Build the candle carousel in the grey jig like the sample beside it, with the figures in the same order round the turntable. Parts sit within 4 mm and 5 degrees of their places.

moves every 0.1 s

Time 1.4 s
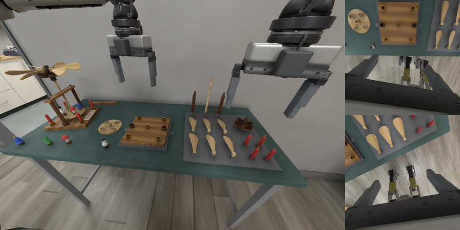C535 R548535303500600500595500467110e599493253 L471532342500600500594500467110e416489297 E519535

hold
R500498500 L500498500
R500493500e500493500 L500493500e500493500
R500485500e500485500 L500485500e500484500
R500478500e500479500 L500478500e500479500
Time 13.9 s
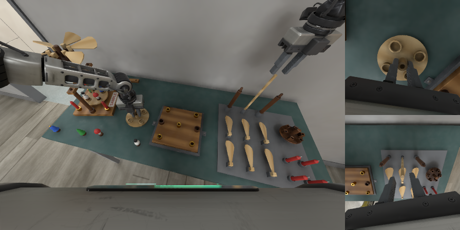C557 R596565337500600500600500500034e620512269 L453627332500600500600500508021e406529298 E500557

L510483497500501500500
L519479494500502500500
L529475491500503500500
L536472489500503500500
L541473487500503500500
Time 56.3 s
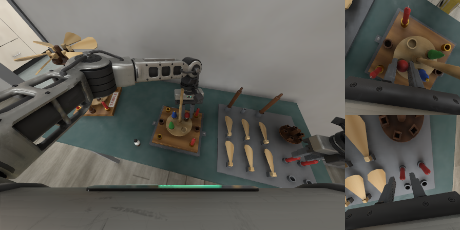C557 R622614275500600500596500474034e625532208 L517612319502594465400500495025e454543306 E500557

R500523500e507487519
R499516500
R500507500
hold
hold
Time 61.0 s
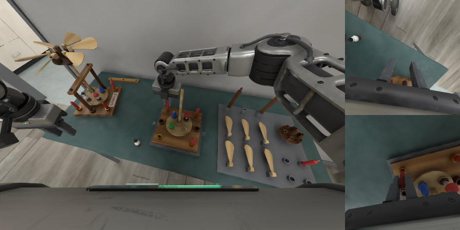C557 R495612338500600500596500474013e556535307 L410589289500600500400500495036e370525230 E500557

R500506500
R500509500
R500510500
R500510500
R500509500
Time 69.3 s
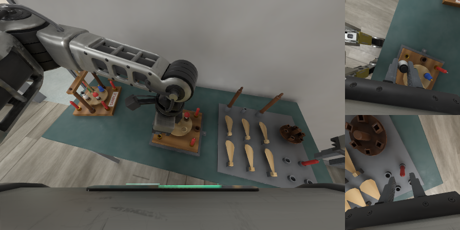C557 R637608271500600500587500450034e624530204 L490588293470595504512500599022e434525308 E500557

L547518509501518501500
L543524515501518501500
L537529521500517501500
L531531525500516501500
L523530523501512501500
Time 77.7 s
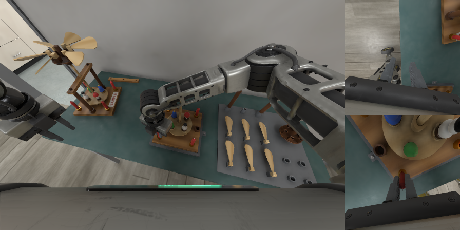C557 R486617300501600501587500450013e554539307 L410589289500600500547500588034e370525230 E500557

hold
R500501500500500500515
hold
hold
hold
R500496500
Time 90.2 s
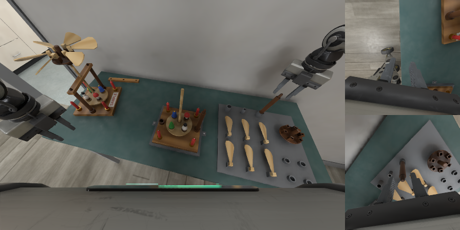C557 R616591333500600500570500429038e624527262 L410589289500600500547500588034e370525230 E500557

R500524500e500502501
R500522500
R500516500
R500511500
R500506500
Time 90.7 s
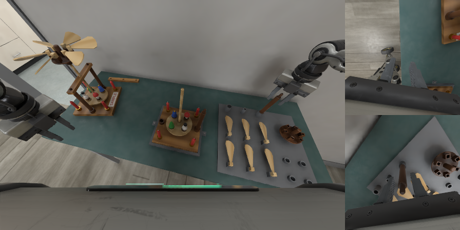C557 R616599333501600500570500429038e624528263 L410589289500600500547500588034e370525230 E500557

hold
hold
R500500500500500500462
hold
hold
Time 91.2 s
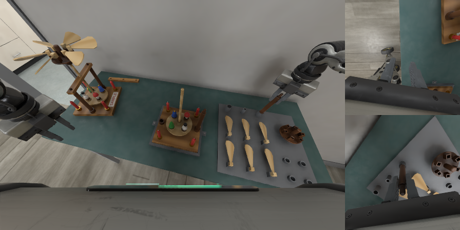C557 R616600333501600500570500429017e624528263 L410589289500600500547500588034e370525230 E500557

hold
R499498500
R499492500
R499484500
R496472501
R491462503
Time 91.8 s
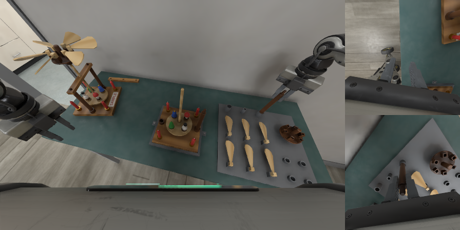C557 R615593333501600501570500429018e624527262 L410589289500600500547500588034e370525230 E500557

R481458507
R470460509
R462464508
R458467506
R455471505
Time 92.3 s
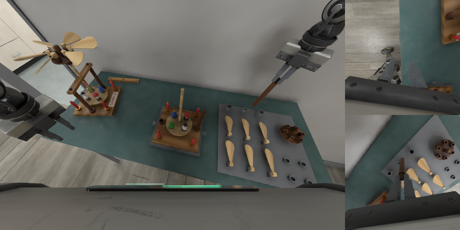C557 R599573337501600501570500429009e622522268 L410589289500600500547500588034e370525230 E500557

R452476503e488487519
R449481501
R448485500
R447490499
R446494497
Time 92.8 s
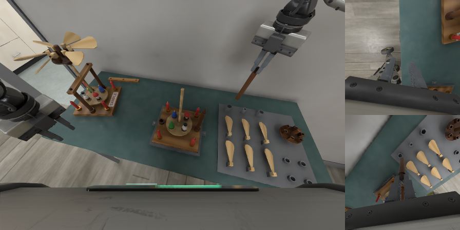C557 R572563337501600500570500429009e614517279 L410589289500600500547500588034e370525230 E500557

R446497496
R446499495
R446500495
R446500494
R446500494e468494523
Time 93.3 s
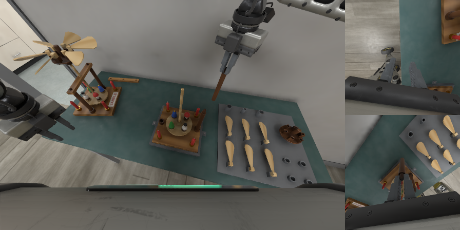C557 R543562335501600500570500429009e600515292 L410589289500600500547500588034e370525230 E500557

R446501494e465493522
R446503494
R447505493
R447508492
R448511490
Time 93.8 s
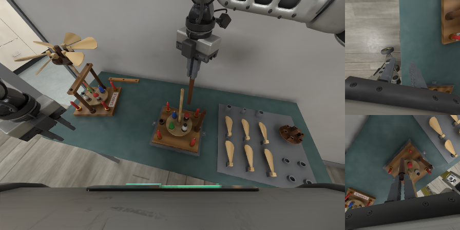C557 R514565331501600500570500429009e580514303 L410589289500600500547500588034e370525230 E500557

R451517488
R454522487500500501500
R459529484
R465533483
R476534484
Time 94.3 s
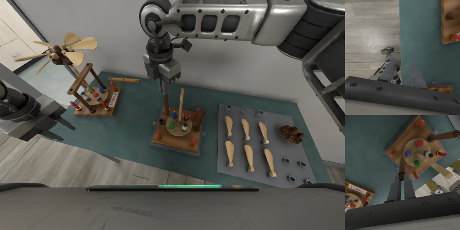C557 R491578323500600500570500429009e561520308 L410589289500600500547500588034e370525230 E500557

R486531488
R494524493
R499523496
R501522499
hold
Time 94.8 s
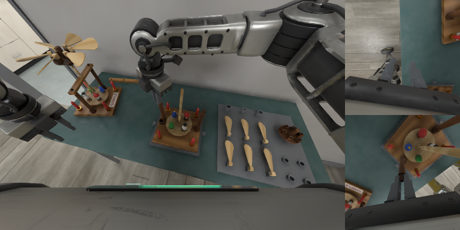C557 R486584321501600502570501429009e557523309 L410590290500600501547500588034e370525231 E500557

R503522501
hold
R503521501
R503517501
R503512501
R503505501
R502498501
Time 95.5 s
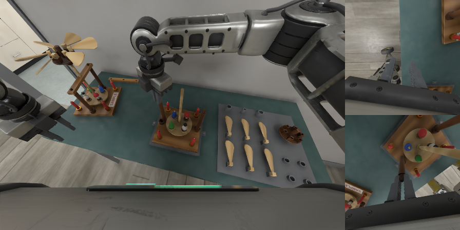C557 R487583320500600501570500429009e557523308 L410589289500600500547500588034e370525230 E500557

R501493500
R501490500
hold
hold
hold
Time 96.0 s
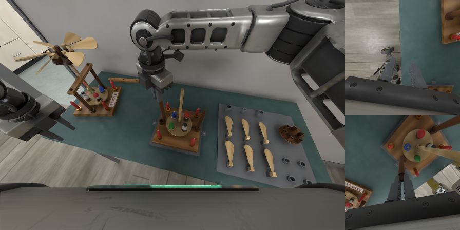C557 R487581320500600500570500429009e558522308 L410589289500600500547500588034e370525230 E500557

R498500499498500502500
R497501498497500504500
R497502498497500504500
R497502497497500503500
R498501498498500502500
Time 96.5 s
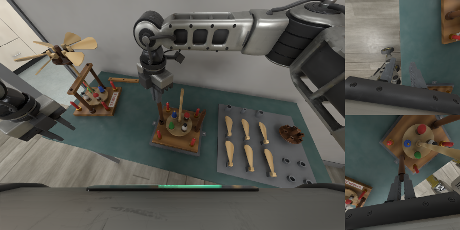C557 R486581319495600496570501429009e559524308 L410589289500600500547500588034e370525230 E500557

hold
L500500500
hold
hold
R500503500
R500506500
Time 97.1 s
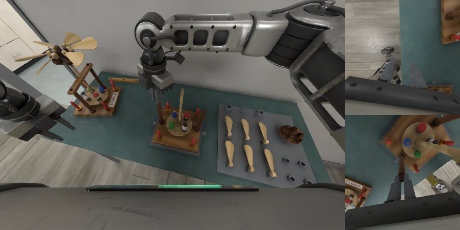C557 R486582319494600495570501429009e560524308 L410589289500600500547500588034e370525230 E500557

R500507500
R500506500
R500504499
R500504500
hold
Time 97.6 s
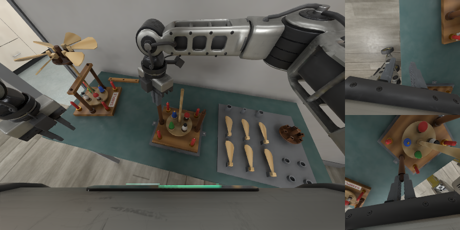C557 R486585319494600495570501429009e560526308 L410589289500600500547500588034e370525230 E500557

hold
hold
R500503500
R500507500
R500508500
R500507500
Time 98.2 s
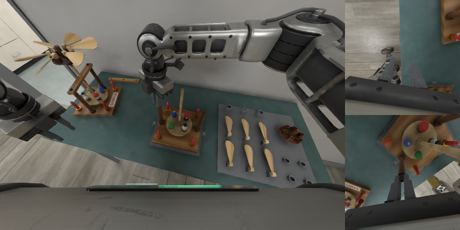C557 R486587319494600495570501429009e560527308 L410589289500600500547500588034e370525230 E500557

hold
R500502500
hold
hold
R500501500500500500517
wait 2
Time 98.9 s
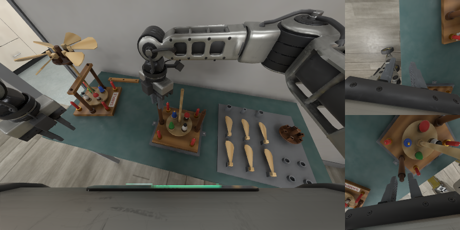C557 R486588319494600495570501429026e559527308 L410589289500600500547500588034e370525230 E500557

hold
R500497500
R501493500
R501486501
R501479501
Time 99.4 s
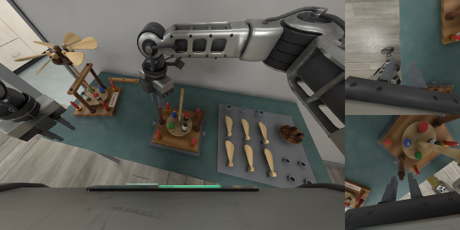C557 R486585319494600495570501429026e560526308 L410589289500600500547500588034e370525230 E500557

R500475501
R500475500
R500480500
R500486500e500488499
R500493500e500491499
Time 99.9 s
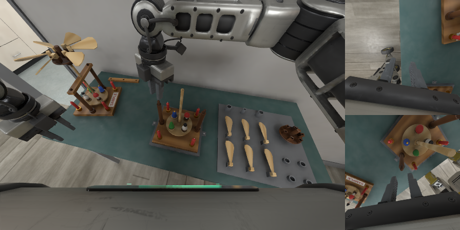C557 R486574319494600495570501429026e560519308 L410589289500600500547500588034e370525230 E500557

R500497500e499498500
hold
hold
hold
hold
B499500501
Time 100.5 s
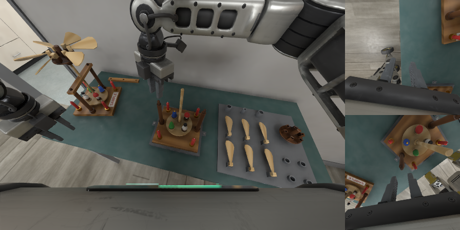C557 R486573319494600495570501429026e560519308 L410589289500600500547500588034e370525230 E500557

B493500509
B482500524
B469499540
R498499497 L499499497 B458498554
R499499498500499500500 L499499497 B451497564
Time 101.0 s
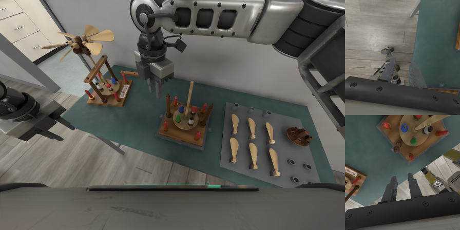C557 R486573319494600495570500429026e560519307 L410589289500600500547500589034e370525230 E500557

L500500498500499500500 B448497570
R500500500 L500500499 B448496570
L500500500 B451497565
B458498556
B468499543
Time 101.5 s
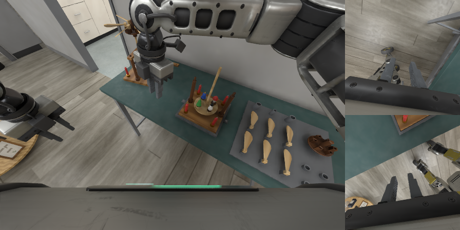C557 R486573319494600495571500430026e560519308 L410589289500600500546500589034e370525230 E500557

B480499527
R502501502 L501500503 B492499512
R502501502500501500500 L502500503500501500500 B501500507
B506500514
B509500526
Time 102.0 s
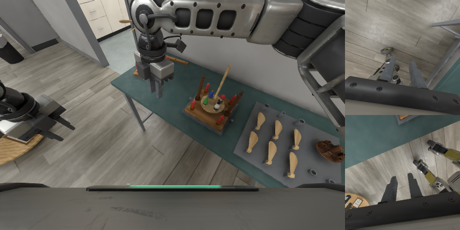C557 R486573319494600495570500429026e560519307 L410589289500600500547500589034e370525230 E500557

R499499499 B511500537
L499500499 B513501546
R499500500 B515501555
B518501562
L500501500500499500500 B520501569
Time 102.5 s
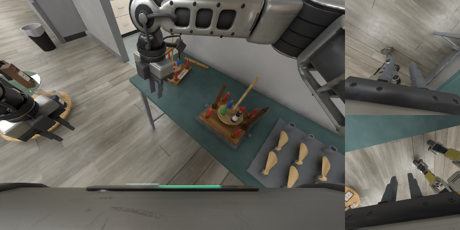C557 R486573319494600495571500429026e560519308 L410589289500600500547500589034e370525230 E500557

L500500500 B521502574
R499500500500499500500 B522502578
L499500499 B523502580
B524502582
B524502582
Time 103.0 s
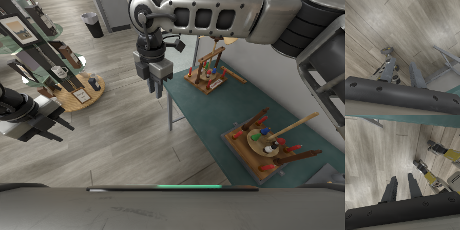C557 R485573319495600495571500430026e559519308 L410589289500600500546500589034e370525229 E500557

B523501580
R500500500 B522501576
B521501571
B520502565
B517501559
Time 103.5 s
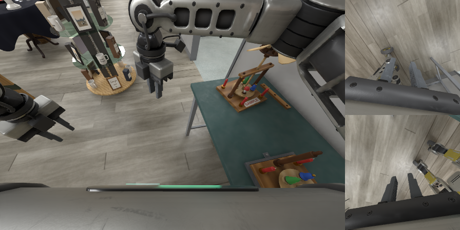C557 R486573319495600495571500430026e559519308 L410589289500600500546500589034e370525229 E500557

B515501551
L501500500 B512500542
R501500500 L501500501 B509500532
B506500522
R501500500500501500500 B503500511
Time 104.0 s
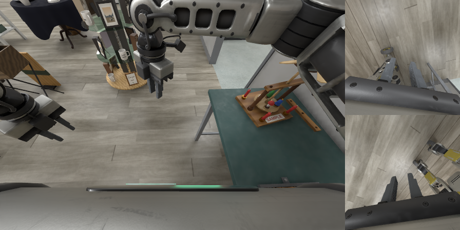C557 R486573319495600495571500430026e559519308 L410589289500600500546500589034e370525229 E500557

R501500500 L501500500500501500500 B504500499
B511500484
B522500469
R501501502 L500500503 B533499455
B542498443
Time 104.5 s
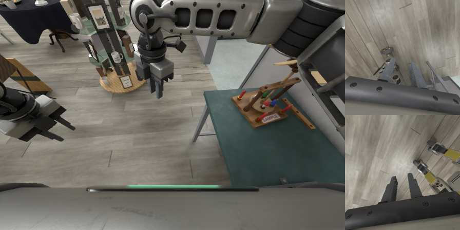C557 R486573319495600495570500429026e560519308 L410589289500600501547499589034e370525230 E500557

L501500502 B549497434
R501500501 B552497429
B553496427
R501500500 B551496429
B548497434
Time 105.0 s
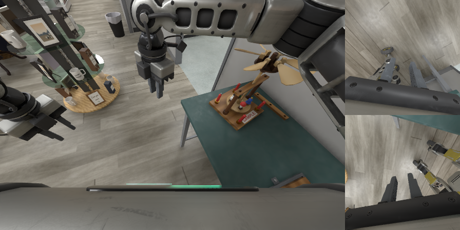C557 R486573319495600495570500429026e560519307 L410589289500600500547500589034e370525230 E500557

B541498443
B533499454
B523499468
R499499498 B512499484
R498499498 L499499498
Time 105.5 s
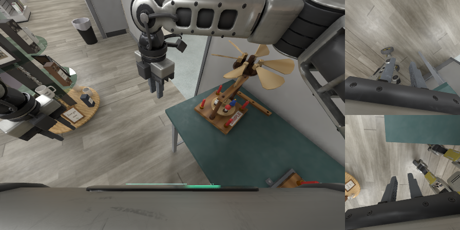C557 R486573319494600495571500429026e560519307 L410589289500600500546500589034e370525230 E500557

hold
hold
hold
hold
hold
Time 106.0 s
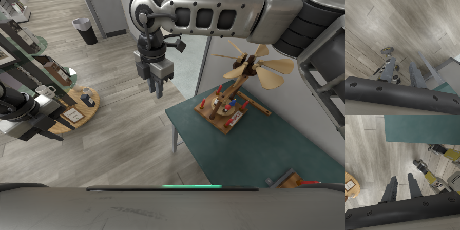C557 R486573319495600495571500429026e560519308 L410589289500600500546500589034e370525230 E500557

R501499500
R505494502500502500500
R510488504500504500500
R520478508500507499500
R531470511500510499500
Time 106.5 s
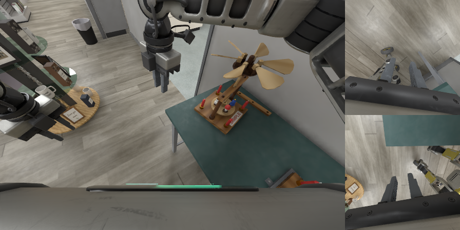C557 R492566321495600496565500424026e564516307 L410589289500600500546500589034e370525230 E500557

R539468512500512499500
R543470512499513499500
R546474512499513499500
R549478512500513499500
R551483511500513499500
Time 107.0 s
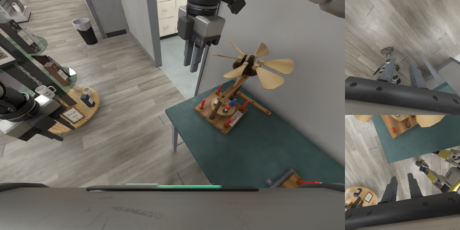C557 R516552328495600496545499411026e582510301 L410589289500600500547500589034e370525230 E500557

R552486510499512499500
R553490509499512498500
R554493509500512498534
R555496508500512499500e532500478
R555497508500511499500e530501477
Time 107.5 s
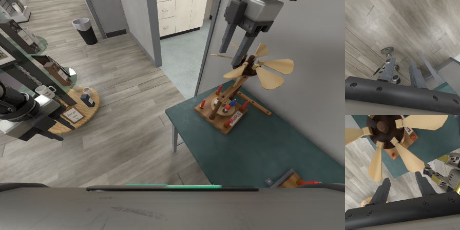C557 R545548332496600497524498403060e600510291 L410589289500600500546500589034e370525230 E500557

R555498508500511499500e526503478
R554499508500512499500e523504479
R554499507500512499500
R555499507500511499500
R555499507500511498500
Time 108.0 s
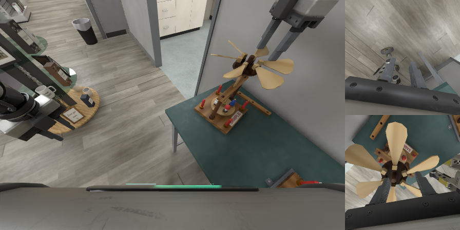C557 R575547336496600497503497400060e612512280 L410589289500600500546500589034e370525230 E500557

R554499508500511499500
R554501508500512499500
R554504508500513499500
R554509507500513499500
R552515506500514498500
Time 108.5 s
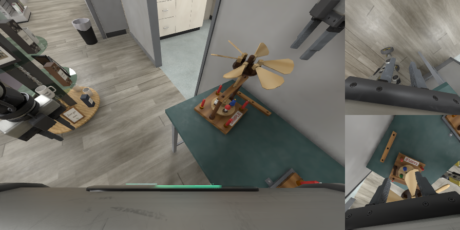C557 R603549340497600498480497402060e617514274 L410589289500600500546500589034e370525230 E500557

R548525506500515498500
R542533506501516499500e505508493
R535541504501517499500
R527546503501516499500
R518551501500515499500
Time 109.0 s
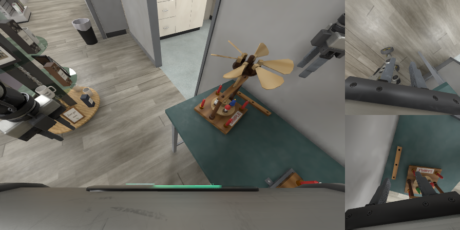C557 R622570342498600499452498412060e620520271 L410589289500600500546500589034e370525230 E500557

R511553501500514499500
R506554500501513499500
R502554499501513499500
R500554499501512499500
R500555499500512499500
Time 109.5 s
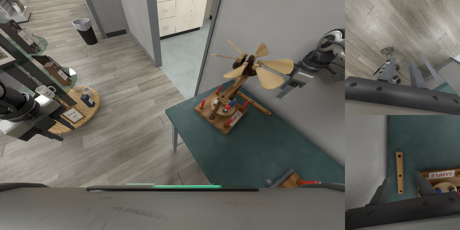C557 R625599342500600500433499426060e620529271 L410589289500600500546500589034e370525230 E500557

R500555499500512500500
R500553499501512500500
R500546499501510500500
R500538500501507500500
R500526500
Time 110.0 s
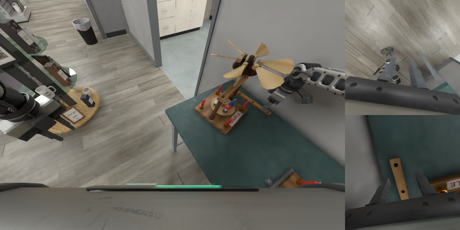C557 R625623341499600500421500439060e616540275 L410589289500600500547500589034e370525230 E500557

R500516500500501499500e495504505
R501507500
hold
hold
hold
R500505500
